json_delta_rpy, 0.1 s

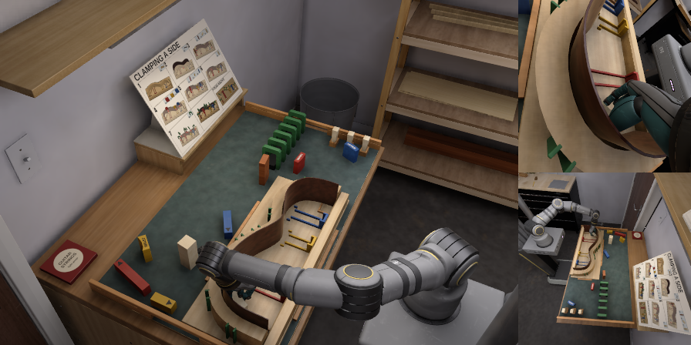R 484 189 51, 18 21 -96, -66 -70 -27, 12, tips 12 23 104, 14 57 105, 6 37 53. Base. Camera 158 732 1105, 32 -65 -69, -89 -45 1

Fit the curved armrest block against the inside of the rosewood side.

{"arm": {"grip": 0.15, "thumb": {"thumb_x": -0.4, "thumb_y": -2.7, "thumb_z": 0.5}, "index": {"index_x": -0.1, "index_y": 2.7, "index_z": 0.5}}}
